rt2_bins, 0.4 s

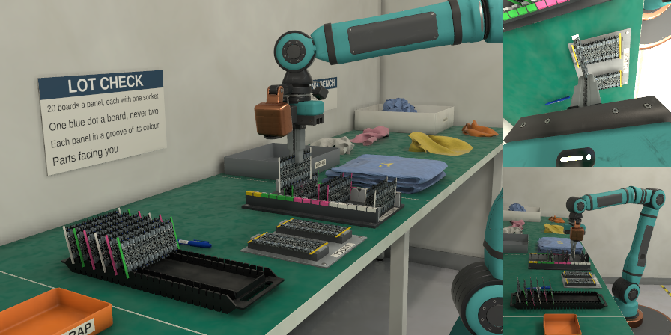R 364 284 178, -1 1 -100, -95 -32 0, 4. Camera -524 1111 407, 77 -61 -20, -63 -78 -3

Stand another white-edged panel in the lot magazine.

0 129 50 129 128 128 127 255
